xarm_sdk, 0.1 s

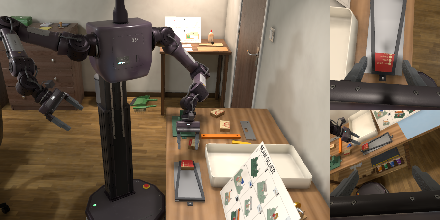R 384 -358 1149, 39 66 -64, 70 -66 -25, 110. L 465 136 900, 39 -24 -89, -52 -86 0, 71. Base. Camera 1542 -633 1740, -77 46 -44, 51 86 1
right.set_servo_cartesian([384.3, -358.4, 1148.7, -158.2, -46.6, 30.5])
right.set_gripper_position(850)
left.set_servo_cartesian([464.6, 136.0, 900.3, -179.9, -27.3, -31.2])
left.set_gripper_position(550)
base.move(0.0, 0.0, 0.0)

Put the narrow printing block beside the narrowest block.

right.set_servo_cartesian([384.0, -358.0, 1148.8, -158.3, -46.6, 30.6])
left.set_servo_cartesian([464.5, 136.4, 900.2, -179.8, -27.3, -31.2])
base.move(0.1, -2.2, 1.0)
